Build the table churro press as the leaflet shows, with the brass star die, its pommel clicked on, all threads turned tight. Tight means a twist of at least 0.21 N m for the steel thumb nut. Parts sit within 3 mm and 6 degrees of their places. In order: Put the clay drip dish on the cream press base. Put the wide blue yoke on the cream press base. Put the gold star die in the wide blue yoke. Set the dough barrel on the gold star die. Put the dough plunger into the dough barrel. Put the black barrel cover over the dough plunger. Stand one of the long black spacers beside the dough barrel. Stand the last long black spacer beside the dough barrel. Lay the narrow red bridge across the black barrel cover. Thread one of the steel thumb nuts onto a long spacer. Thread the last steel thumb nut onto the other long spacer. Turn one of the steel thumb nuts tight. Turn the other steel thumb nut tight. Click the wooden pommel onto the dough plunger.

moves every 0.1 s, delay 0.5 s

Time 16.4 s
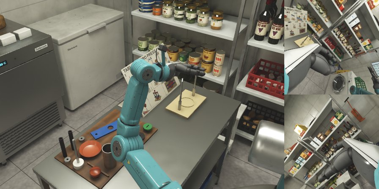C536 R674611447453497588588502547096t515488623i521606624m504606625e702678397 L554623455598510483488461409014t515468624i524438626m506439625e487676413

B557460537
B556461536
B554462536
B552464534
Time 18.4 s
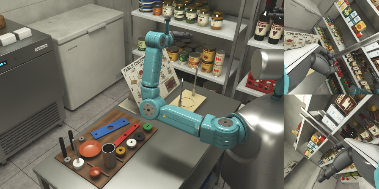C536 R666611578420497559559502580096t515488623i521606624m504606625e712678549 L554623534596510527528461412014t515468624i524438626m506439625e512676468

hold
hold
L499500500500500501500
L497501502501499503500
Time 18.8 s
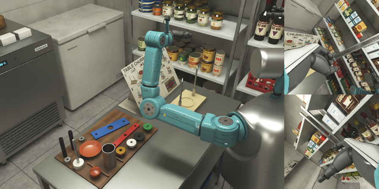C536 R665611580419497559559502581096t515488623i521606624m504606625e711678553 L554623535596510527529461413014t515468624i524438626m506439625e513676469

L493503505502498507500e497494494
L487506507503496512500e494490488
L478508508504495518500e493487484
L469511509505494522500e492483480
L460513507504492525500e492483477
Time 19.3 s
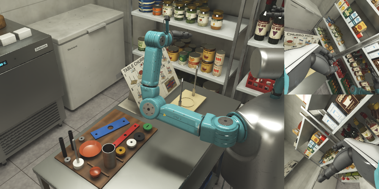C536 R665611580419497559559502581096t515488623i521606624m504606625e711678552 L553623535596511527529461413014t515468624i524438626m506439625e513675469

L448516504503491528500e492483473
L436519498502490531500e492484469
L424522490500490533500e492484464
L415524479497490534500e493485461
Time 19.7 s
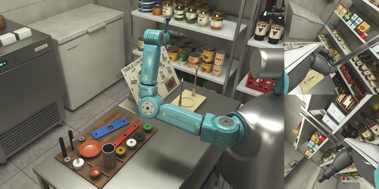C536 R665611580419497559559502581096t515488623i521606624m504606625e711678553 L546627539590528534541474413014t515468624i524438626m506439625e511672465

Re499500500 L408527468494490534500e496491460
L405529456491490532500e498495460
L406534444488490529500e499500460
L411537436486491526500e500503461
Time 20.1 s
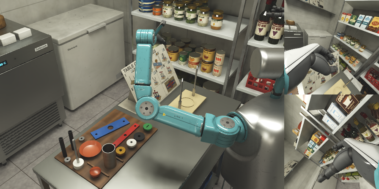C536 R665611580419497559559502581096t515488623i521606624m504606625e711678552 L522635541566559546558499418014t515468624i524438626m506439625e507665454

L419540430484493523500e502506463
L430541428483495519500e503508467
L441542430483496515500e503512472
L453540437484497512500e504511477
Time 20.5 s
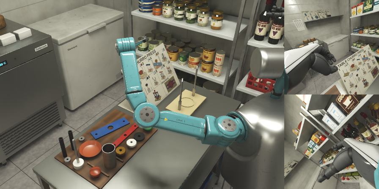C536 R665611580419497559559502581096t515488623i521606624m504606625e711678553 L481648526524586546564522426014t515468624i524438626m506439625e504661438

L465536446486498509500e503510481
L475529457489499506500e503509485
L484521470492499504500
L491512483495499502500
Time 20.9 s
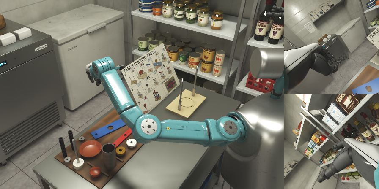C536 R665611580419497559559502581096t515488623i521606624m504606625e711678553 L446665497492596526563526426014t515468624i524438626m506439625e504663422

L497505493
hold
hold
hold
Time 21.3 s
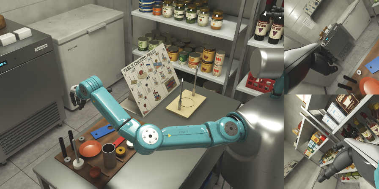C536 R665611580419497559559502581096t515488623i521606624m504606625e711678553 L431680476479597509562520424014t515468624i524438626m506439625e505667414

L503508498
L505518494501502501500
L509530488502505502500
L512539484503508504500e514528467
L514545482504510505500e518532466
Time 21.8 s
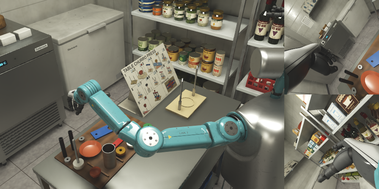C536 R665611580419497559559502581096t515488623i521606624m504606625e711678552 L429682472478597506562518424014t515468624i524438626m506439625e506668412

L515548481505512505500e520532467
L515547482507514503500e520528473
L513547481508514500500e517525481
L511541484511513498500e512523489
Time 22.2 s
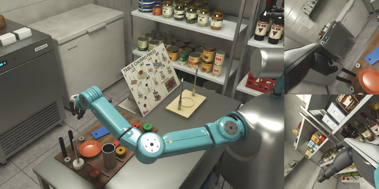C536 R665611580419497559559502581096t515488623i521606624m504606625e711678552 L431689470477597508559520422014t515468624i524438626m506439625e507673406

L510536485513512496500e511525495
L510535485513510497500
L510534488512508498500
L507529493508505498500e504512501
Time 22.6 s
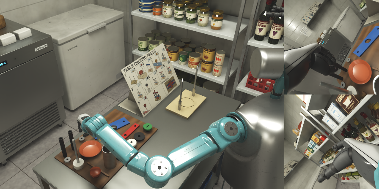C536 R665611580419497559559502581096t515488623i521606624m504606625e711678553 L437708462473594519544529415014t515468624i524438626m506439625e515686392

L503521497504503499500
L501511498
hold
L500500500
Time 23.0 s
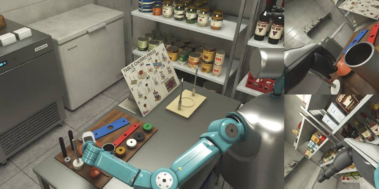C536 R665611580419497559559502581096t515488623i521606624m504606625e711678553 L441724456481590539530543415014t515468624i524438626m506439625e520697389

hold
hold
L500502501499500500500
L499504502
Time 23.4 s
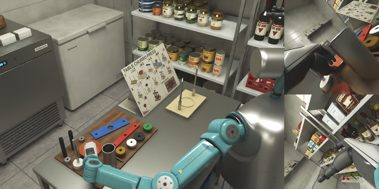C536 R665611580419497559559502581096t515488623i521606624m504606625e711678553 L444734455485587547527549417014t515468624i524438626m506439625e521701389

L499505502
L499505502
L499505503
L499505503
L499505503
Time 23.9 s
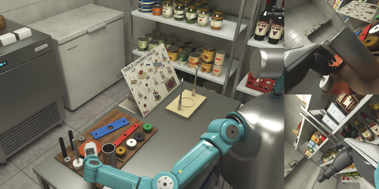C536 R665611580419497559559502581096t515488623i521606624m504606625e711678553 L444734455485587546527549417014t515468624i524438626m506439625e521701389

L499505503
L499505503
L499505503
L498504503
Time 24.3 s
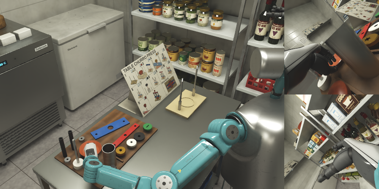C536 R665611580419497559559502581096t515488623i521606624m504606625e711678553 L443736456485588546527548417014t515468624i524438626m506439625e521702390

L499505503
L499505503
L499505502
L499504501
